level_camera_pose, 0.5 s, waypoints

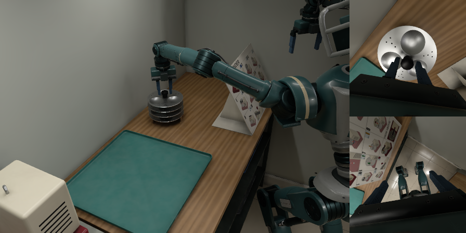R 532 482 1218, 0 100 0, 97 0 22, 110. L -79 662 1216, 0 100 0, 99 0 12, 42. Base. Camera 809, -3 55 83, 100 5 0
R633621554500600500597500522110 L480666554500600500599500512042 B500500500

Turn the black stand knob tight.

L480666554500600501535499594042
